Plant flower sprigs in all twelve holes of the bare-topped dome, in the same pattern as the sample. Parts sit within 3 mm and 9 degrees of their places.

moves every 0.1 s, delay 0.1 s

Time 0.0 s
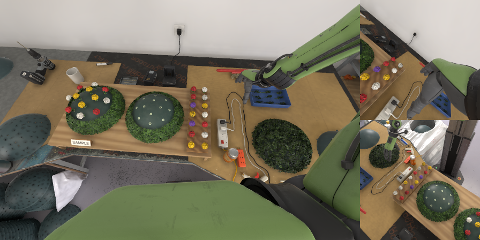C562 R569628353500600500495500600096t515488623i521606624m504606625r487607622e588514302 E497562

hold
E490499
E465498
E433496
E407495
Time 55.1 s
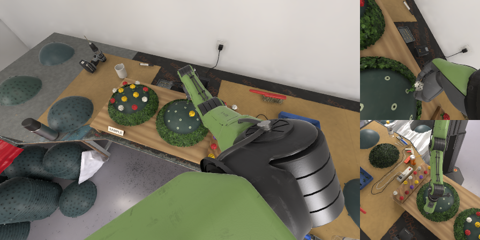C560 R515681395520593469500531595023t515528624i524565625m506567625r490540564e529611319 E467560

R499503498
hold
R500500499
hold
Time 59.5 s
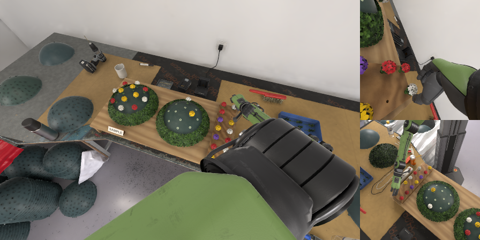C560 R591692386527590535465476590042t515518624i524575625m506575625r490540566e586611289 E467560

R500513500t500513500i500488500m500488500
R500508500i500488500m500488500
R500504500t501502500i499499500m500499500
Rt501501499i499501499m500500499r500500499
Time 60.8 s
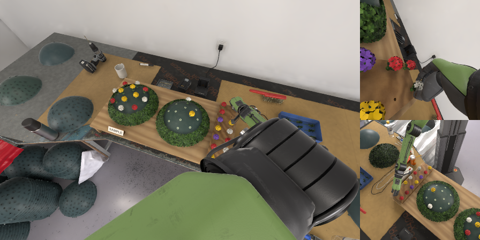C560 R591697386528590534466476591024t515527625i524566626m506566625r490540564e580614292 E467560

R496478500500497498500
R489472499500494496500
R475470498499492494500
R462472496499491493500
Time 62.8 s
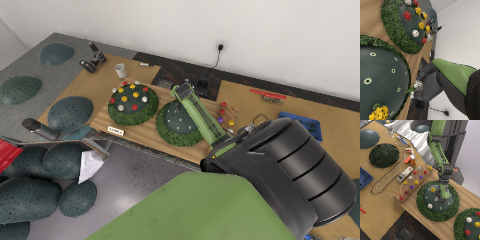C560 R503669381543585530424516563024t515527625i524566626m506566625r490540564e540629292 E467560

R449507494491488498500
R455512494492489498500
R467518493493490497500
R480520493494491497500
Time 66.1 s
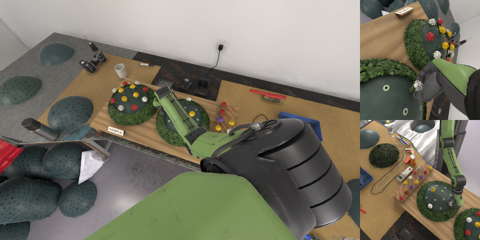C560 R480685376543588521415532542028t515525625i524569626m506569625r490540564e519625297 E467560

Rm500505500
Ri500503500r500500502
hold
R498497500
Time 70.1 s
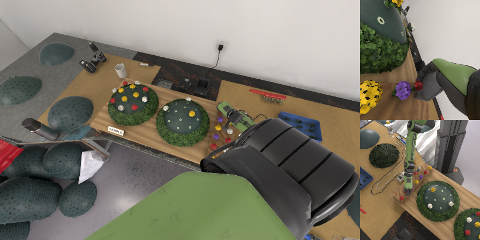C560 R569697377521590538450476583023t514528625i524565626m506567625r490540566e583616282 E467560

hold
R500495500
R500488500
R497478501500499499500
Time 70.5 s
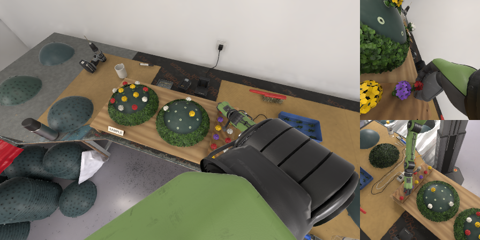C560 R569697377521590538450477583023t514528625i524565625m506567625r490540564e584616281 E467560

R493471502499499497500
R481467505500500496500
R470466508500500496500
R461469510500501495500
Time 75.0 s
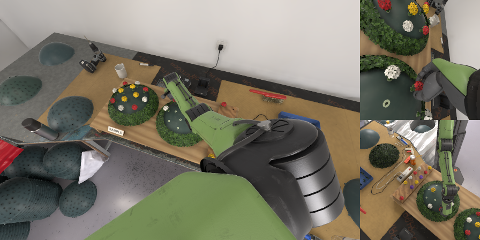C560 R494684391540591492443532576024t515527625i524565625m506567625r490540564e519613314 E467560

Rt500492500i500508500m500507500r500500501
Rm500504500
hold
Rr500500501
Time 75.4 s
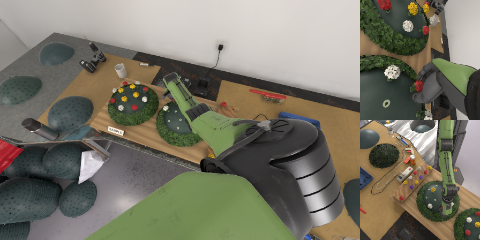C560 R494684391540591492443532576039t515520625i524574625m506575625r490540565e519613314 E467560

R500498501
R498493504
R498486507
R501479506503499500500
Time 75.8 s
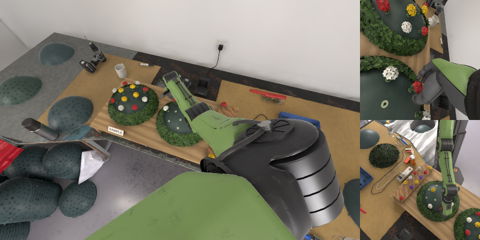C560 R493683392540591492443532576042t515518625i524575625m506575625r490540566e519613315 E467560

R506476503507499500500
R516480494509499500500
R526486485511499500500
R535493477512498499500
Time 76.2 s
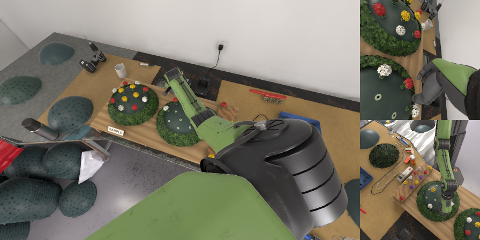C560 R498674392540591502442524578042t515518625i524575625m506575625r490540566e524617311 E467560

R540498472513498499500
R543502468514498501500
R545505467514497502500
R545507467514496504500
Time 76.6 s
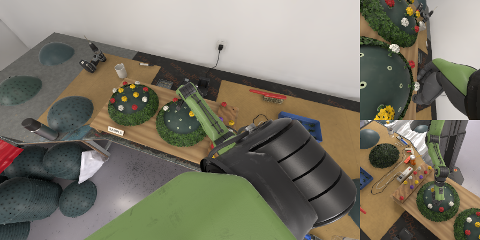C560 R512673383540590519440510579042t515518625i524575625m506575625r490540566e546628293 E467560

R545508467513495506500
R544509467511493507500
R543510468507491508500
R543511468503490508500
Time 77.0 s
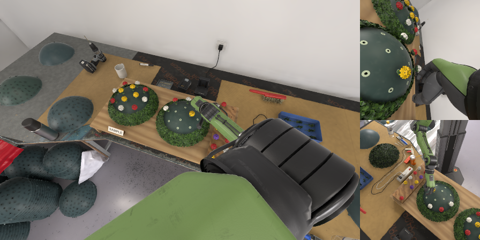C560 R530676370531587538434491575042t515518625i524575625m506575625r490540566e575623276 E467560

R543512469500489508500
R542514470497489506500
R539516472496489505500
R533516476496491504500
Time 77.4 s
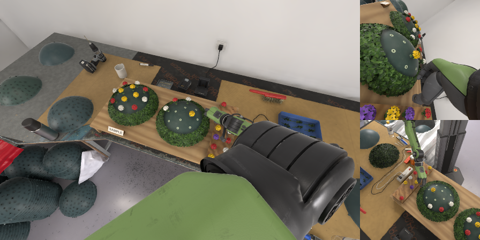C560 R550682355513590542424482562042t515518625i524575625m506575625r490540566e598606271 E467560

R527515480498493503500
R516514488500496502500
R507512494501499501500
R502507498
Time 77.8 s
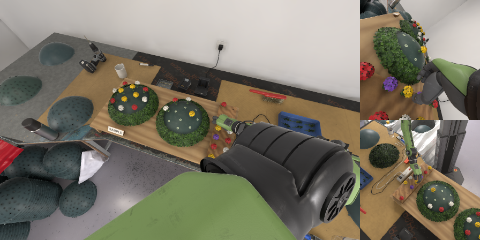C560 R559688348506591541420480556042t515518625i524575625m506575625r490540566e603600269 E467560

hold
hold
R499501500500501500500
R499505500500502500500
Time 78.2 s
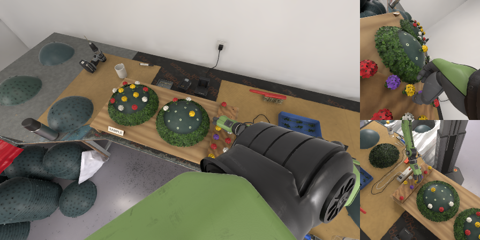C560 R559689348506591542420479556042t515518625i524575625m506575625r490540566e602601268 E467560

R499510500500504500500
R499514500500505500500
R499516499500505500500t500505500i499495500m500496500
R499513500500504500500t500513500i499488500m500488500
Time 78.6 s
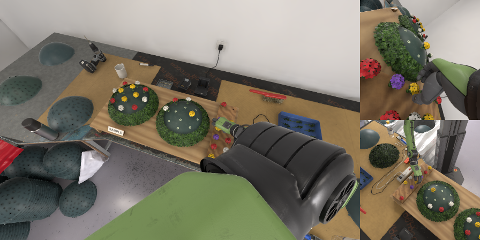C560 R559694348508591541423479561042t515518625i524575625m506575625r490540566e599605266 E467560

R499509500500503500500t500513500i500488500m500488500
Rt500503500i500499500m500499500
R500502500t501501499i500501499m500500499r500500499
hold
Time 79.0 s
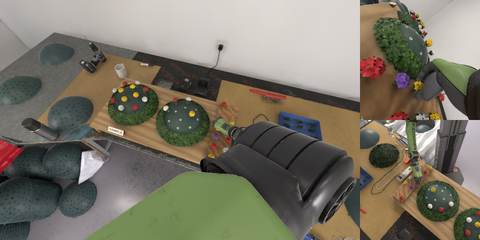C560 R559697348509591541425479563025t514527625i524567626m506567626r490540566e595609264 E467560

Rt501504500i500497500m500497500r500500498
Rt500503500
hold
hold
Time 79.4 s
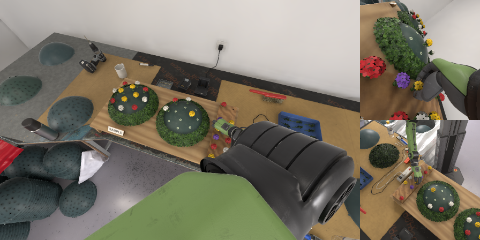C560 R559698348509591541425479563024t515528625i524566625m506567626r490540564e595610264 E467560

hold
R501493500500498500500
R500485500500496500500
R498475502499495499500
R494467503497495497500
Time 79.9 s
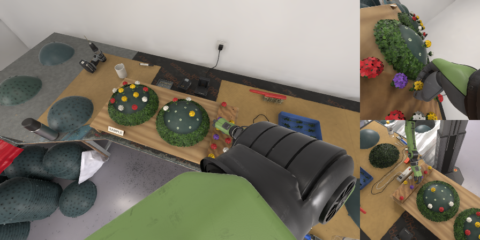C560 R559695348508591541424479561023t515528625i524566626m506566626r490540564e598607265 E467560

R484460506497497495500
R473457509498499495500
R465459510501501495500
R459462510505502496500
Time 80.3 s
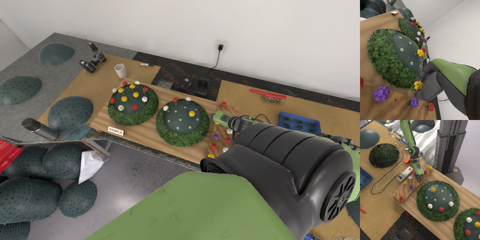C560 R553679350512592538420486558023t515528625i524566626m506566626r490540564e605595273 E467560

R455467510507503498500
R452471511508504499500
R450477513508505497500
R448481516505506495500
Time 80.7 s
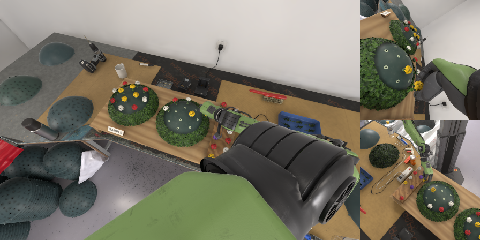C560 R535664355517587546422484561023t515528625i524566626m506566626r490540564e599603273 E467560

R446486518500505494500
R445489520495503494500
R446495521492501495500
R448501522491499497500
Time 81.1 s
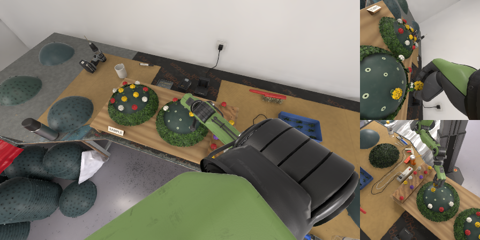C560 R516658361526585546425488565023t515528625i524566626m506566626r490540564e568627273 E467560

R454513519490497498500
R462523516491497498500
R477529510493497498500
R490529504496498498500
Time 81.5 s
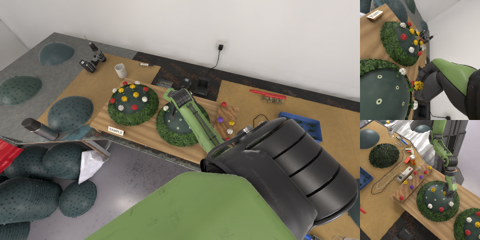C560 R494663370530589533423502564023t515528625i524566626m506566626r490540564e540632282 E467560

R499524500498499499500
R502516499499500500500
R501508499
R500503499
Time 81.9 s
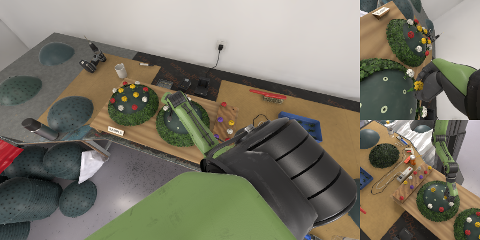C560 R492673371531590530422506563023t515528625i524566626m506566626r490540564e536632283 E467560

hold
hold
R501500500500502501500
R502501500500503503500
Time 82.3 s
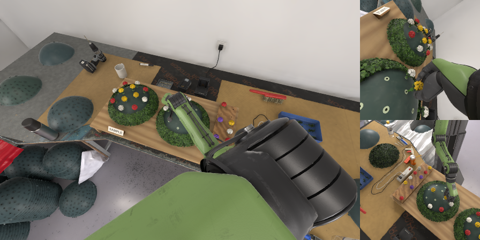C560 R492673371531590530422506563023t515528625i524566626m506566626r490540564e537632283 E467560

R502502500500503502500
R501503500
R500503501
R500503501
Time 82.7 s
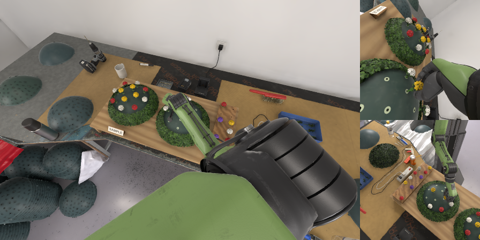C560 R492674371530591528424504565023t515528625i524566626m506566626r490540564e537632283 E467560

R501503500
R501503499
hold
hold
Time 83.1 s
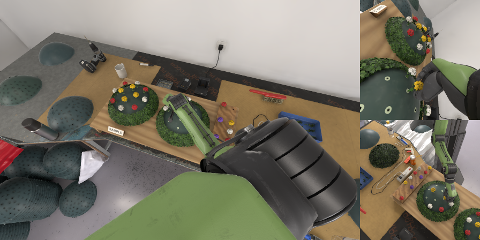C560 R493676371530591529424504565023t515528625i524566626m506566626r490540564e538632283 E467560

hold
R501504499
R502507499
R502508499
R501507500
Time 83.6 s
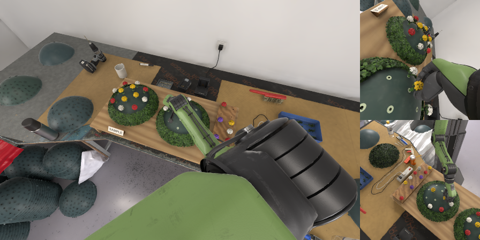C560 R493677371530591528424505565023t515528625i524566626m506566626r490540564e538632282 E467560

Rt500501500i500499500m500499500
Rt500499500i500501500m500501500
R500499500t500498500i500503500m500503500
Rt500496500i500504500m500504500
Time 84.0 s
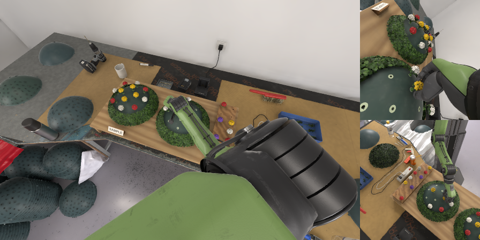C560 R493679371530591528424504565023t515527625i524566626m506566626r490540564e538632282 E467560

Rt500495500i500505500m500505500
Rt500492500i500508500m500507500r500500501
Ri500506500r500500502
hold
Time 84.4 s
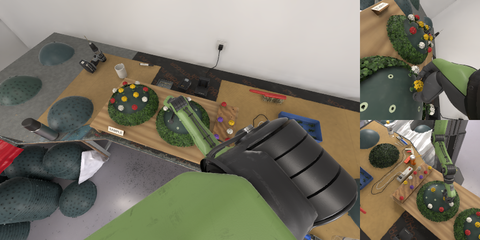C560 R493679371530591528424504565032t515523625i524570626m506571626r490540564e538632282 E467560

Rt500499500
R499497500
R497491500
R498482498501500500500
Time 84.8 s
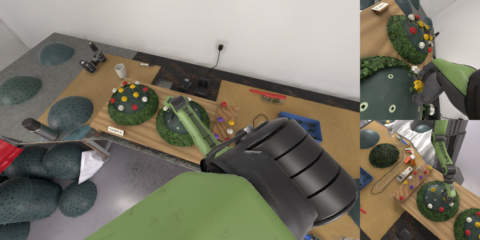C560 R493679371530591528424505565042t515518625i524575626m506575626r490540566e538632282 E467560

R503473492504499501500
R513473483506499501500
R526482472507499502500
R536494465508498502500
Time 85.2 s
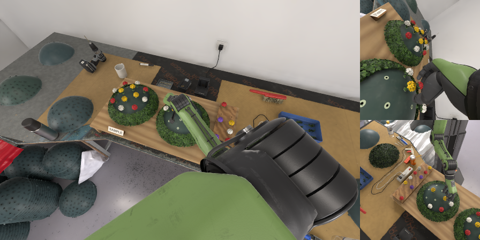C560 R495669368529590533424500565042t515518625i524575626m506575626r490540566e543633278 E467560

R541502462508497502500
R541506463506496503500
R541510463504495504500
R540512464503494505500
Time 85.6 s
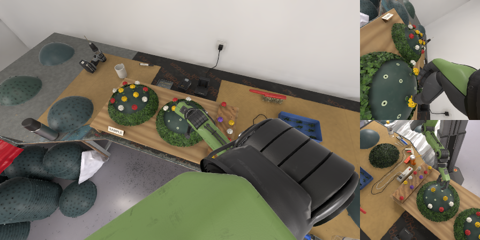C560 R511668353524587544421491561042t515518625i524575626m506575626r490540566e567629263 E467560

R540513465500492505500
R540515466498490505500
R540516467495490504500
R539518467493490503500
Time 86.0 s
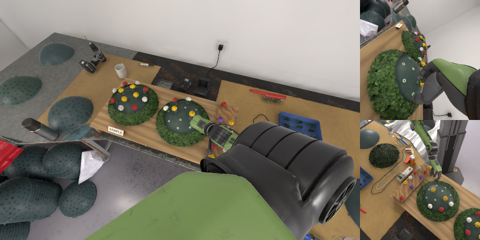C560 R527674338512588547416484551042t515518625i524575626m506575626r490540566e593612256 E467560

R538519468493490502500
R535520471495491502500
R530520475497493502500
R522519480499496502500
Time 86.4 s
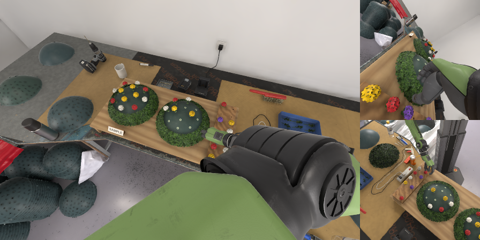C560 R543682324502592540410485540042t515518625i524575626m506575626r490540566e606596258 E467560

R513516488501500502500
R505512495502502502500
R501506499
hold
